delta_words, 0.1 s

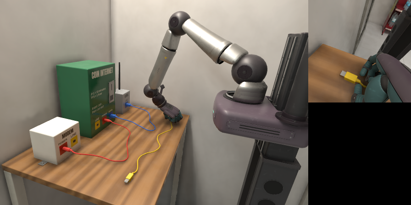R 139 458 980, 13 93 35, 94 0 -35, 10, tips 17 29 106, 17 65 108, 6 43 74, -10 40 66, -21 39 60. Camera 464, 2 34 94, 100 -6 0

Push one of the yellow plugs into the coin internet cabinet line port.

R right 3 down 11 near 1 ccw 1 open 1t500499500i500501500m500500500r500500500l500500500
